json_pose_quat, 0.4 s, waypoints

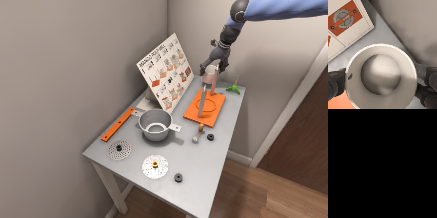R 992 -465 104, 30 -7 -95, -25 -97 -1, 89, tips 0 -59 176, 15 53 178, -15 52 178. Base. Camera 453 280 618, 59 -44 -68, -60 -80 -1
{"arm": {"position": [0.992, -0.465, 0.104], "rotation": [0.016, 0.979, -0.125, 0.157], "gripper": 0.089, "thumb": [0.000, -0.059, 0.176], "index": [0.015, 0.053, 0.178], "middle": [-0.015, 0.052, 0.178]}, "base": [0.000, 0.000, 0.000]}

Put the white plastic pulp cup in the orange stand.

{"arm": {"position": [0.976, -0.372, 0.235], "rotation": [0.005, 0.969, -0.136, 0.208], "gripper": 0.074, "thumb": [0.000, -0.045, 0.176], "index": [0.015, 0.043, 0.177], "middle": [-0.015, 0.042, 0.177]}}
